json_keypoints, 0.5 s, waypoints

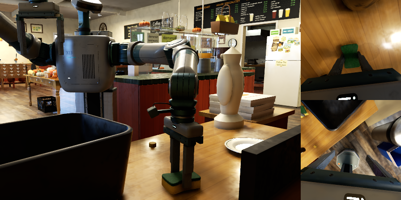R 523 5 1143, 0 0 -100, 0 -100 0, 128. L 744 499 786, -1 -1 -100, -87 -50 1, 51. Camera 1407 470 1115, -98 -8 -16, -8 100 0
{"right": {"points": [523.7, 4.8, 1262.7, 523.4, 78.5, 1142.5, 523.4, -69.5, 1142.9]}, "left": {"points": [745.1, 500.3, 905.7, 713.5, 481.5, 786.1, 775.4, 516.8, 785.4]}}

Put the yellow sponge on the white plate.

{"right": {"points": [522.5, 4.9, 1263.2, 522.3, 78.8, 1143.1, 522.3, -69.2, 1143.3]}, "left": {"points": [713.3, 482.7, 898.7, 683.3, 465.1, 778.8, 743.1, 499.2, 778.6]}}
